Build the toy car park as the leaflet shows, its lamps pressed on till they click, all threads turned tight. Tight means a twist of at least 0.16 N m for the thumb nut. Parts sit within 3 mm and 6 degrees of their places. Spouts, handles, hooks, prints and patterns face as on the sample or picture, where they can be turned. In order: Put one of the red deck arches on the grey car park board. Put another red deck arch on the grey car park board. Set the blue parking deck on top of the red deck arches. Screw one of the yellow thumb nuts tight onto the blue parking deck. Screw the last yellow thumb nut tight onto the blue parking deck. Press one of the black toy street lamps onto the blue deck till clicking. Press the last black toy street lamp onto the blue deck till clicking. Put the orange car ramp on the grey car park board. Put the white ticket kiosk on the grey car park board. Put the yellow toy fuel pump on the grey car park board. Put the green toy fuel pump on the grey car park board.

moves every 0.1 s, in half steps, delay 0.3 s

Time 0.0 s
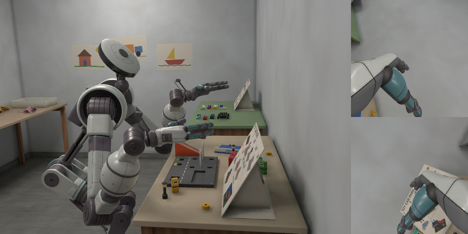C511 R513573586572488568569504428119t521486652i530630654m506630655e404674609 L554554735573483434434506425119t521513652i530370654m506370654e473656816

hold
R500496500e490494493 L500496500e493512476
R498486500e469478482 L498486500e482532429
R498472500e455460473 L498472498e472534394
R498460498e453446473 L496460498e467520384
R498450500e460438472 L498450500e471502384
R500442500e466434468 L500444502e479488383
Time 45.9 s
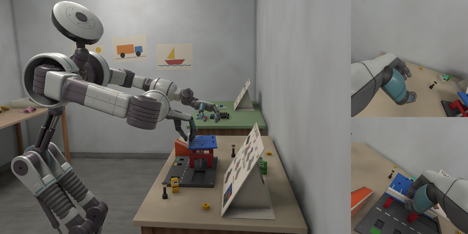C511 R508611680521598497597479489002t521547653i532568654m505569655e464556569 L546608770507559420400500492050t521478653i530407654m506407654e411546841

R500502502500496502500
R500504500
R500512498i503477489m500488494
R500522500
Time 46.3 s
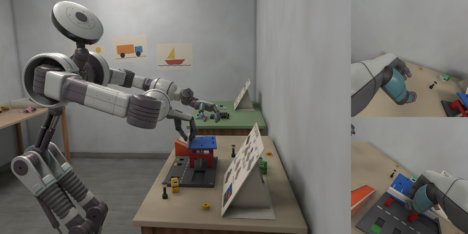C511 R507612681518598497598481492002t520547653i527569654m506569655e464556569 L546608770507559420400500492050t521478653i530407654m506407654e411546841

R500528500e500508504
R500528500i497481492e500510504
R500526500e498512502
R498526500
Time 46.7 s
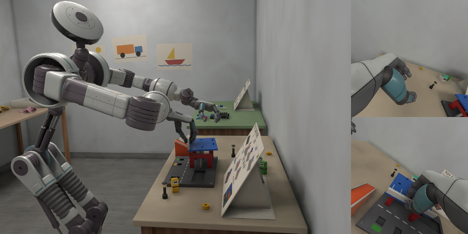C511 R508615681518598497598481492002t521547653i533568654m506569655e464557568 L546608770507559420400500492050t521478653i530407654m506407654e411546841

R500516500
R500510498
Rt504536484i500482492m501490496
hold
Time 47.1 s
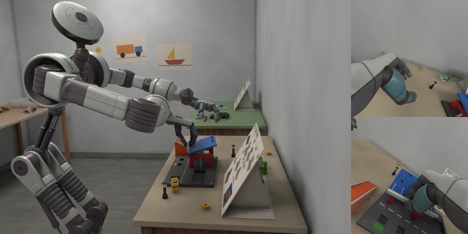C511 R507619681519598498598481492002t520545653i529567653m506568654e463559569 L546608770507559420400500492050t521478653i530407654m506407654e411546841

hold
R502496500
R502488500i498484493
R502484500
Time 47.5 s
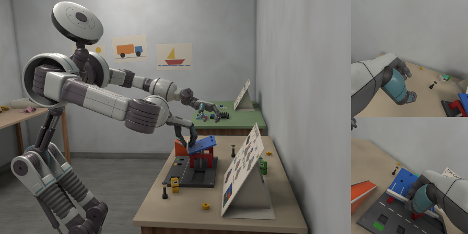C511 R507620680520598497598480492002t521544653i531566653m506567654e463560569 L546608770507559420400500492050t521478653i530407654m506407654e411546841

R500484500
R500490500t504536483i499482491m500490495
hold
hold
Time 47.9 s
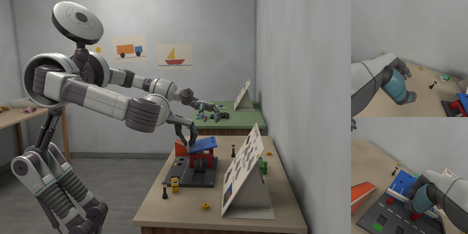C511 R508617681519598497598481492002t521545653i530567654m506568654e463559569 L546608770507559420400500492050t521478653i530407654m506407654e411546841

hold
R500486500
R500474500e504482500
R500472500500502504500
R500480500502506506500t505534484m501488494
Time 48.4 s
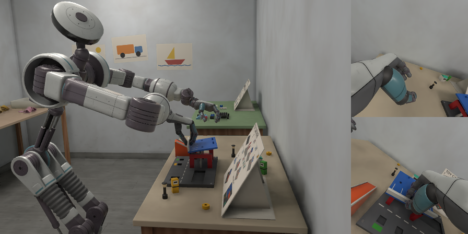C511 R508617681519598497598481492002t521546653i532568654m506569654e463558569 L546608770507559420400500492050t521478653i530407654m506407654e411546841

R502488500502508508500
R504494500501508510500
R504498500501510512500
R502500498503510510500
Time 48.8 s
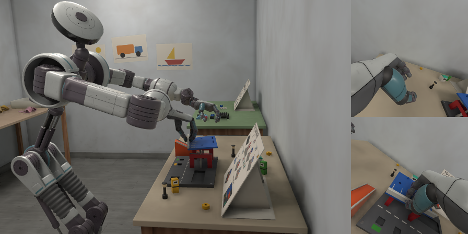C511 R507612681516599497598484490002t521547653i532568654m506569655e464556569 L546608770507559420400500492050t521478653i530407654m506407654e411546841

R502500498504508508500
R502498498502506508500
hold
R500500500500502502500
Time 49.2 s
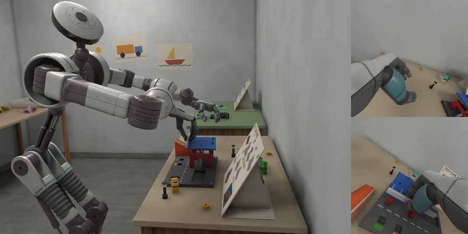C511 R508611681509600498598491484002t521547653i532568654m506569655e465557570 L546608770507559420400500492050t521478653i530407654m506407654e411546841

hold
hold
R500490500500500498500
R500482500e506482504
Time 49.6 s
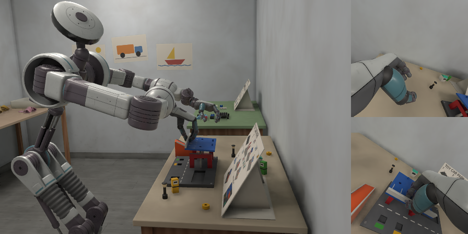C511 R508612680504600499598495481002t521547653i532568654m506569655e465557571 L546608770507559420400500492050t521478653i530407654m506407654e411546841

R498488500496500494500e506486504
R498502502494502492500e506498508
R496512502495502490500
R498512500496502492500
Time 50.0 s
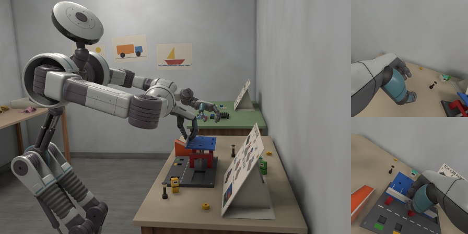C511 R508609680505600499598494480002t521547653i532568654m506569655e465556571 L546608770507559420400500492050t521478653i530407654m506407654e411546841

R498506500498500494500
Rt506534485i497480491m501487494
hold
hold
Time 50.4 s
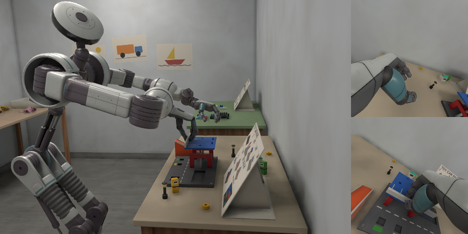C511 R508611680511599496597488479002t521547653i532568654m506569655e466556572 L546608770507559420400500492050t521478653i530407654m506407654e411546841

R502502500500498502500
R502504500
R500512500
R498522500
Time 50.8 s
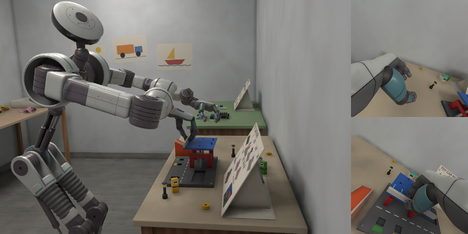C511 R508611680512599496597487480002t522547653i530569654m506569655e466556572 L546608770507559420400500492050t521478653i530407654m506407654e411546841

R500528500
R500530500e498508500
R500528500
R500526500
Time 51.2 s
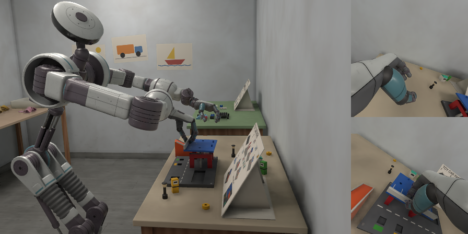C511 R508615680511599496597488481002t522547653i530569654m506569655e465558572 L546608770507559420400500492050t521478653i530407654m506407654e411546841

R500522500t506536484m500490495
Rt506537483i499483492m500491495
R502506498
hold
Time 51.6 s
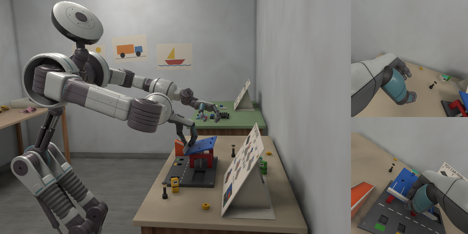C511 R508619680512599496597487481002t522544654i530566653m507567654e465560572 L546608770507559420400500492050t521478653i530407654m506407654e411546841

R500500498
R500492498
R500482500i501480491m501488494
R500474500
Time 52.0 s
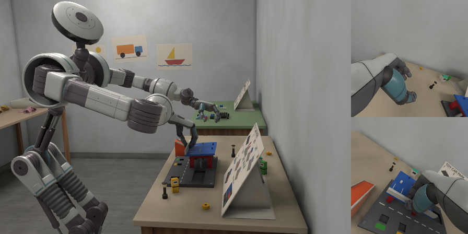C511 R508620680511599496597488481002t521546653i528568654m506569655e465560572 L546608770507559420400500492050t521478653i530407654m506407654e411546841

R500472500
R500472500
R500476500e506482500
R500486500498500500500
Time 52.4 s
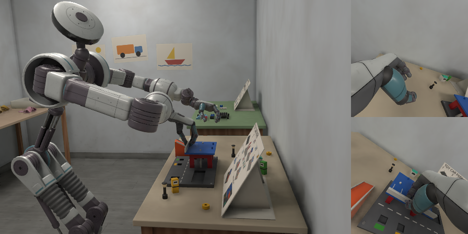C511 R508617680511599496597488481002t522547653i530568654m506569655e465559572 L546608770507559420400500492050t521478653i530407654m506407654e411546841

hold
hold
R500502500500498498500
R500504502502496498500
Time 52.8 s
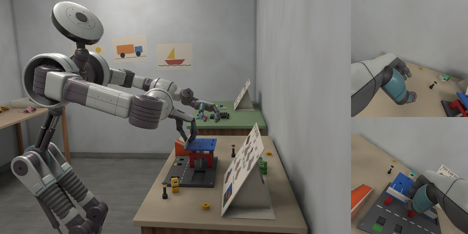C511 R508613680511599495597488481002t522547653i530568654m506569655e466556572 L546608770507559420400500492050t521478653i530407654m506407654e411546841

hold
R500502500500498498500
hold
hold
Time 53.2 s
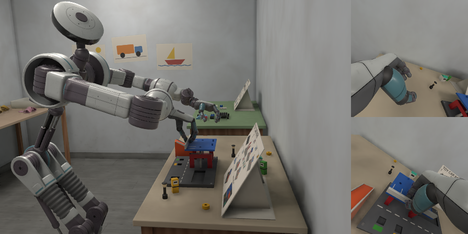C511 R508613680512599496598488482002t522547653i530568654m506569655e465557572 L546608770507559420400500492050t521478653i530407654m506407654e411546841

R500502500
R498508500
R498512500
R500514500
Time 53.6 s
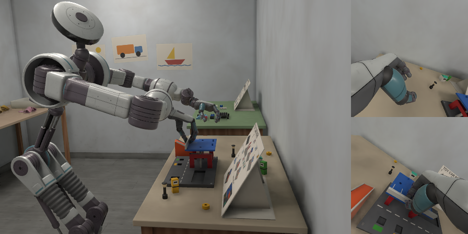C511 R508614680513599496598487483002t522547653i530568654m506569655e465557572 L546608770507559420400500492050t521478653i530407654m506407654e411546841

R500514500
R500518500
R500520500
R500520500
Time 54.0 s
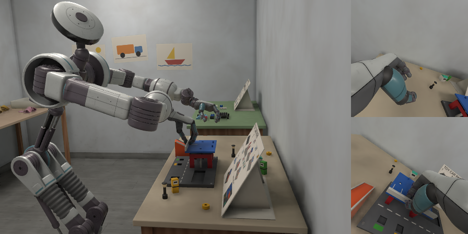C511 R508617680513599496598487483002t522547653i530568654m506569655e465559572 L546608770507559420400500492050t521478653i530407654m506407654e411546841

Rt507534484m500487493
hold
hold
Rt505526489i499485493m501490495 L513504489504496500500t500498500i500501500m500501500
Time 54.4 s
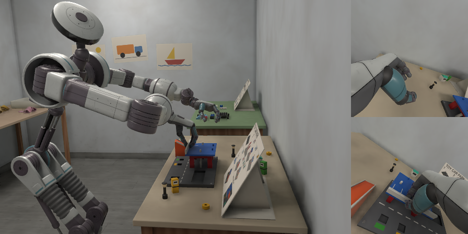C511 R508620680513599496598487483002t522547653i530568654m506569655e464561572 L546608770507559420400500492050t521478653i530407654m506407654e411546841

Rt502509497i500495498m500497498 L525508475510494501500t501496500i500502500
Rt500499500i501500500m501500500 L538510462514492501500t500499500i500501500
Ri501500500m500501500 L542512458516490501500t500496500i500502500m500502500
Rt500499500i500501500 L545514455518488501500t500501500i501500500m500501500
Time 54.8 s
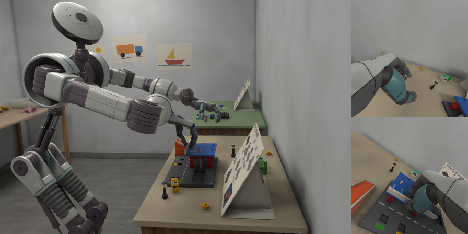C511 R508620680513599496598487483002t522547653i530569654m506569655e464561572 L548609769508561421400500490049t521477653i530407654m506407654e411547841

Rm500501500 L547514455520488501500
Rt500498500i499503500m500503500 L549514453520488503500i500499500m500499500
Rt500494500i499507500m500508500 L551514453520486503500
Rt500489500i500511500m500510500 L559518445524484503500
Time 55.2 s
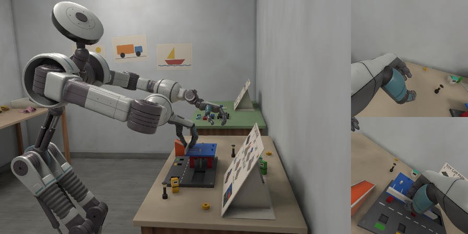C511 R508620680513599496598487483006t522544653i531571654m506571655e464561572 L557612760512569429401500484045t521475653i530409654m506409654e419551837

R500498500t500491500 L570522434528482504500
R500490500t500495500e502488498 L581526423530480506500
R498476500t500500501i500500501m500500499e504482498 L583526421532480508500
R499456490504502500500t500498500i500502500m500503499e499478484 L585526421531480510500
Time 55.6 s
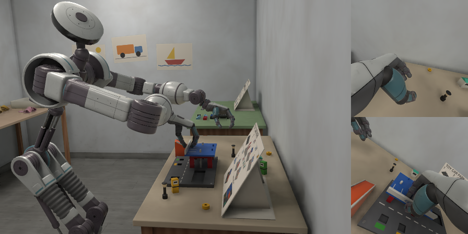C511 R508620680513599496598487483023t522537653i530579654m506580655e464561572 L568615751516579441403501474048t521476653i530408654m506408654e430559831

R500442474510502501500t500494500i500505500m500506500e486476459 L583528421531478510500
R503440446518504499500t500491500i500509500m500510501e464478424 L583528419531478512500
R507450420526504498500t500491500i500509500m500509500e438488392 L581528419531480512500
R510462400532506496500t500494500m500506500e413498371 L581530417531480514500
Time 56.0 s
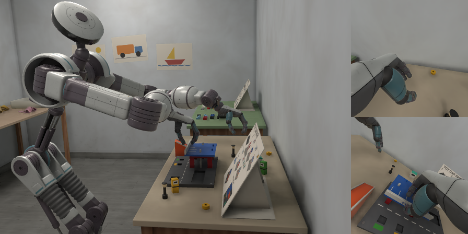C511 R507612679513599499597487482031t521532653i530584654m506584654e464557568 L587622734518591464408502460048t521476653i530408654m506408654e456574806

R514468393536506496500e393502368 L583530417531480514500
R514470393536508496500e385502375 L581528421529480516500
R512472395536506494500e378498385 L574528428527482516500
R510474396536506494500e376494397 L559526441523486513500
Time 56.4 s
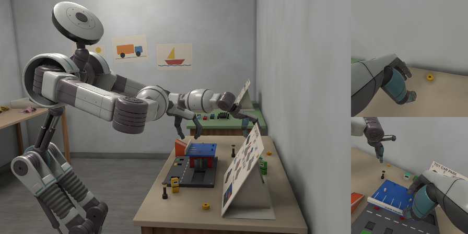C511 R509603661515597518596489476049t521524653i530592654m506593654e448555545 L605627718513598485415504448048t521476653i530408654m506408654e477576776

R512472395536506494500e371490406 L543518456518490509500
R512470393536508494500e371488418 L523512475510492505500
R510472392537508492500e372484428 L509510490
R510474394537508492500e377482439
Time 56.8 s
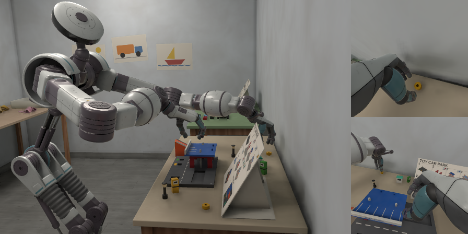C511 R512597641520589541595493469049t521523653i530593654m506593654e423554523 L618631707505600501420505440048t521476653i530408654m506408654e490569743

R512474395537506492500e385480451
R512474399535506492500e394478460
R512474403533506490500e410478471
R509482420527506492500e431482480
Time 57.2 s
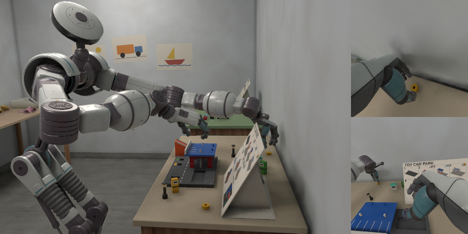C511 R514592623526577559593497463049t521523653i530593654m506593654e404551513 L619631706504600503421505439048t521476653i530408654m506408654e491568738

R507486442520504495500
R504492468512502497500
R503498486
hold
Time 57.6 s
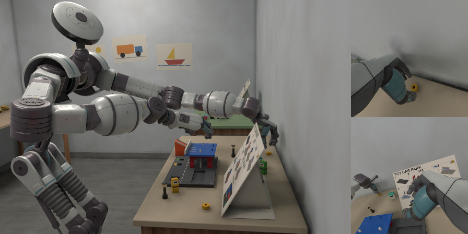C511 R517586605532562572591500460049t521523653i530593654m506593654e386547507 L619632706504600503421505439048t521476653i530408654m506408654e491568739

hold
hold
L500514500502498500500
L500528502502496500500t500499500i500501500m500502500
